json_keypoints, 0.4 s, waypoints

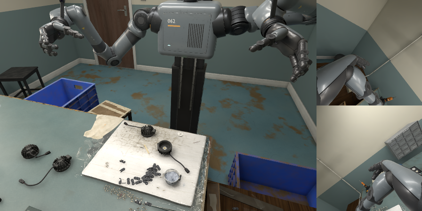R 520 -337 481, 35 90 -25, 93 -37 -5, 90, tips 17 -13 122, 29 106 124, 6 81 121, -16 89 122. L 505 301 480, 84 -43 -32, -38 -90 23, 96, tips 17 13 122, 29 -106 123, 6 -107 125, -18 -107 121. Camera 1024 155 645, -78 -26 -56, -30 95 -1
{"right": {"points": [478.6, -445.9, 511.7, 469.1, -317.3, 483.9, 571.0, -357.6, 478.9], "thumb": [16.8, -12.7, 121.9], "index": [29.1, 105.9, 123.5], "middle": [5.6, 80.9, 121.2], "ring": [-16.3, 88.8, 121.7]}, "left": {"points": [404.3, 352.8, 518.1, 483.5, 248.6, 493.0, 527.3, 352.7, 466.7], "thumb": [16.9, 12.6, 122.0], "index": [29.1, -106.0, 123.5], "middle": [5.6, -106.9, 124.6], "ring": [-18.0, -107.0, 121.0]}}

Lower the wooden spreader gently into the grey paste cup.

{"right": {"points": [478.4, -445.9, 511.9, 477.5, -320.7, 483.6, 562.1, -354.1, 479.6], "middle": [5.6, 43.6, 79.0], "ring": [-13.2, 39.1, 69.8]}, "left": {"points": [404.7, 352.8, 518.3, 483.9, 248.6, 493.2, 527.7, 352.8, 466.9]}}
